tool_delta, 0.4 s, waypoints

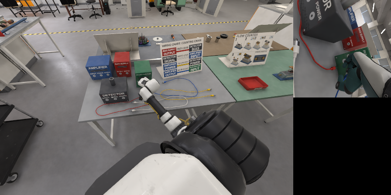R -15 618 579, 18 89 42, -75 -15 65, 14, tips 17 27 106, 17 67 108, 6 43 74, -10 40 65, -21 39 59. Base. Head -38 52. Camera 1536, 0 79 61, 100 0 0

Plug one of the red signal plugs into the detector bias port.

R513518517483480454501t500500500i500500500m500500500r500500500l500500500
